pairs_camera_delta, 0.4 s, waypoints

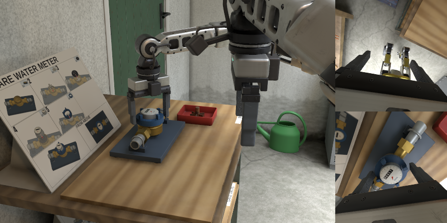R -52 14 1137, 1 93 37, 87 -19 46, 98. L 127 18 637, 1 93 37, 10 -37 92, 110. Base. Camera 526, -1 -93 -37

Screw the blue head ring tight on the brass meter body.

R: position x=+0 y=+0 z=+0 rotation rx=+0.0 ry=+0.2 rz=+0.1 grip=-48 | base forward=+0 left=+0 turn_left=+0.0
